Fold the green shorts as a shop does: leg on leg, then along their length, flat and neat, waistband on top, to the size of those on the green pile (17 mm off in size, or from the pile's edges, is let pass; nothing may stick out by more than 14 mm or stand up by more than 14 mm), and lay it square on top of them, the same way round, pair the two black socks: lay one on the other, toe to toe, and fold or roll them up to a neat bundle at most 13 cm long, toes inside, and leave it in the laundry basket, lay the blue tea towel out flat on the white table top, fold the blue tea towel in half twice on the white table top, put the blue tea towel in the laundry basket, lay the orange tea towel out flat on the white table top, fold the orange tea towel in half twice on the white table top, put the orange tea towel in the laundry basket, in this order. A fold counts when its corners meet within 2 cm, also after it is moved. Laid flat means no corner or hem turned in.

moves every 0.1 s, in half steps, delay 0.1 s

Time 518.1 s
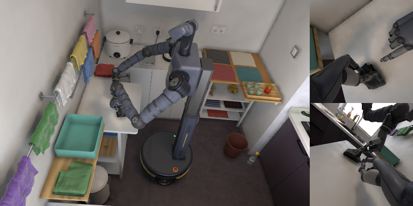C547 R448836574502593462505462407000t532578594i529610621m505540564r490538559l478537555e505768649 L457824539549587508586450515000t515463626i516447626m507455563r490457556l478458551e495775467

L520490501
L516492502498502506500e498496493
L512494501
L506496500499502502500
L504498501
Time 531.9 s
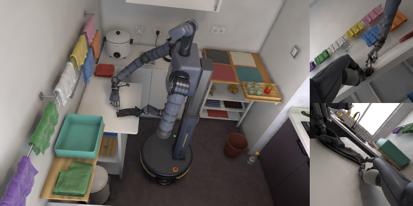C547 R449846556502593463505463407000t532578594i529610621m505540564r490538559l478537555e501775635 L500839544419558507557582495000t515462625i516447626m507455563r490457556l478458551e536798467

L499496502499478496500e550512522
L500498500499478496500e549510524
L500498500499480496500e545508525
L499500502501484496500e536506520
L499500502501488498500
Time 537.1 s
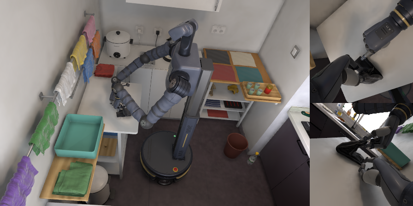C547 R449846556502593463505463407000t532578594i529610621m505540564r490538559l478537555e501775635 L465826539561579506578438508000t515462625i516447626m507455563r490457556l478458551e508790480

L492508498
L496504499501500498500
hold
hold
hold
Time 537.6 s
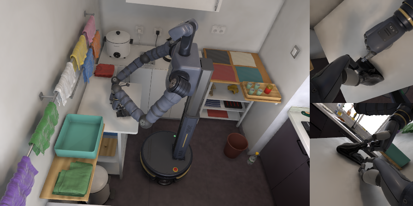C547 R449846556502593463505463407000t532578594i529610621m505540564r490538559l478537555e501774635 L463827539563577507577437508000t515462625i516447626m507455563r490457556l478458551e506789480

L498500499
L496498499500498500500
L492498500
L490498499499496502500
L490498497
L490498497500496500500
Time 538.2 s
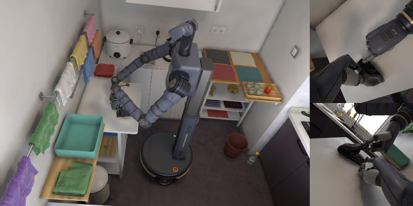C547 R449846556502593463505463407000t532578594i529610621m505540564r490538559l478537555e501774635 L461827539562578508577437510000t515462625i516447626m507455563r490457556l478458551e506789480

L490498497
L494498498
hold
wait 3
R499496502
R499490504
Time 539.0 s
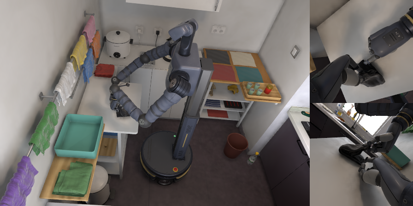C547 R449846556502593463505463407000t532578594i529610621m505540564r490538559l478537555e501774635 L460827538562578509577437511000t515462625i516447626m507455563r490457556l478458551e505788481

R498484508 L500498500498498499500
R499482510
R500484515 L498500499
R500486516
R501488519
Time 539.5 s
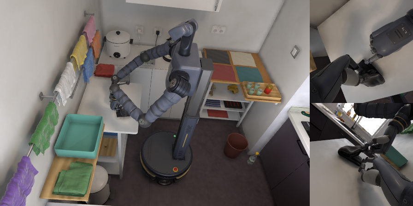C547 R449843559502593463505463407000t532578594i529610621m505540564r490538559l478537555e501773638 L459827538562578509577437512000t515462625i516447626m507455563r490457556l478458551e505788481

R500488521 L498502499
R502490523 L498504499501502498500
R501490525 L498504499
R501492525 L498504499
R501492525 L496504499
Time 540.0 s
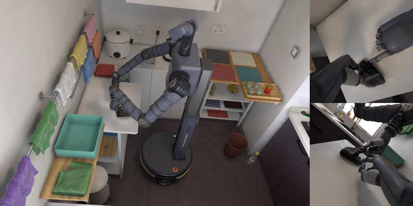C547 R449840564502593463505463407000t532578594i529610621m505540564r490538559l478537555e503771643 L459827538563577508576436511000t515462625i516447626m507455563r490457556l478458551e504788481

R504492524 L496506499
R503492526 L496506499
R502492523 L498508501501500498500e495496496
R502494521 L496508501e491492493
R505494518 L494514498e490492491
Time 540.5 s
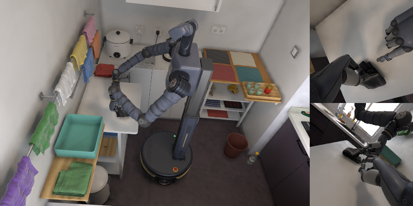C547 R449838571502593463505463407000t532578594i529610621m505540564r490538559l478537555e505769648 L458829538563577509576436511000t515462625i516447626m507455563r490457556l478458551e504788481

R510494515 L494518498e491494493
R511494511 L494516498e495496496
R509496507 L496512499
R505498504
L500502500
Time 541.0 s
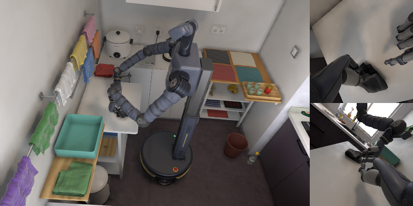C547 R451836575502593463505463407000t532578594i529610621m505540564r490538559l478537555e507768651 L457833538564577509576436511000t515462625i516447626m507455563r490457556l478458551e502786480

hold
hold
L494500498499498502500t503472488i505527487m500500501r500500501
L490498499499498504500t501494496i501505497m500501505r500501504l501501503
L488496499498500506500t501521500i499478501m500501509r500502508l501502507
L490498497500500506500t501529499i499469499m500499507r500501506l500502505
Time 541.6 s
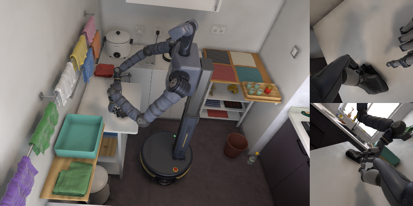C547 R452836575502593463505463407000t532578594i529610621m505540564r490538559l478537555e507768652 L455833538562578509577437512000t515462625i516446626m507456564r490458557l478459552e502786480

L492498498501500504500t500531500i499469499m500500502
L494498498499500504500t499516499i499484498m500500502r500500502l500500502
L492498500498500506500t500505500i500496500m500501503
L492498500500500506500r500500502
L494498498501500504500t500499500i500501500l501500501
